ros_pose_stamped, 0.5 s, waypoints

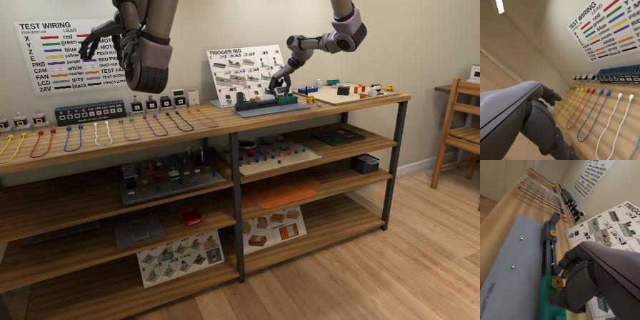R 433 -430 911, 1 1 -100, 67 74 1, 31, tips 15 24 124, 23 70 125, 5 70 125, -11 40 66, -27 38 59. L 472 334 1141, 12 23 -97, -62 -74 -25, 96, tips 15 12 123, 26 -105 124, 5 -106 125, -16 -106 122, -40 -102 103. Base. Camera -711 622 1236, 75 -52 -39, -59 -81 -5
right_pose: {position: {x: 0.4326, y: -0.4298, z: 0.9115}, orientation: {x: 0.360, y: 0.933, z: 0.003, w: 0.002}}
right_gripper: {position: 0.0315}
right_thumb: {thumb_x: 0.0150, thumb_y: 0.0235, thumb_z: 0.1241}
right_index: {index_x: 0.0226, index_y: 0.0700, index_z: 0.1247}
right_middle: {middle_x: 0.0050, middle_y: 0.0700, middle_z: 0.1248}
right_ring: {ring_x: -0.0113, ring_y: 0.0401, ring_z: 0.0659}
right_little: {little_x: -0.0271, little_y: 0.0379, little_z: 0.0590}
left_pose: {position: {x: 0.4724, y: 0.3340, z: 1.1406}, orientation: {x: -0.933, y: 0.336, z: -0.017, w: 0.128}}
left_gripper: {position: 0.0960}
left_thumb: {thumb_x: 0.0150, thumb_y: 0.0120, thumb_z: 0.1231}
left_index: {index_x: 0.0259, index_y: -0.1054, index_z: 0.1244}
left_middle: {middle_x: 0.0050, middle_y: -0.1062, middle_z: 0.1253}
left_ring: {ring_x: -0.0161, ring_y: -0.1063, ring_z: 0.1217}
left_little: {little_x: -0.0397, little_y: -0.1020, little_z: 0.1032}
base: {forward: 0.0000, left: 0.0000, turn_left: 0.000}

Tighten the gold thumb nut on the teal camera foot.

right_pose: {position: {x: 0.4315, y: -0.4299, z: 0.9105}, orientation: {x: 0.450, y: 0.893, z: 0.002, w: 0.000}}
right_gripper: {position: 0.0195}
right_thumb: {thumb_x: 0.0150, thumb_y: 0.0291, thumb_z: 0.1241}
right_index: {index_x: 0.0224, index_y: 0.0648, index_z: 0.1247}
right_middle: {middle_x: 0.0050, middle_y: 0.0638, middle_z: 0.1248}
right_ring: {ring_x: -0.0115, ring_y: 0.0400, ring_z: 0.0661}
right_little: {little_x: -0.0274, little_y: 0.0380, little_z: 0.0585}
left_pose: {position: {x: 0.4724, y: 0.3341, z: 1.1406}, orientation: {x: -0.933, y: 0.336, z: -0.017, w: 0.128}}
base: {forward: 0.0000, left: -0.0002, turn_left: 0.000}
